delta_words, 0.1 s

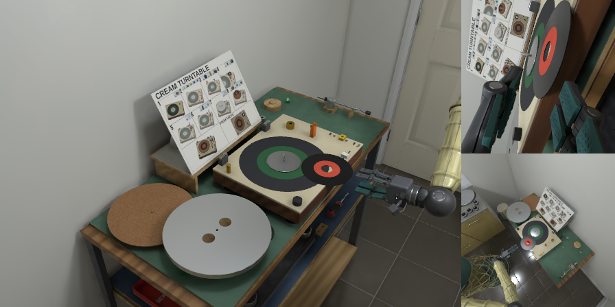R 413 914 1055, -79 16 60, 12 99 -9, 44. Base. Camera 1042, -1 60 80, 100 1 0

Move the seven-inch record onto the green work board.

R left 9 down 7 away 4 B500500500
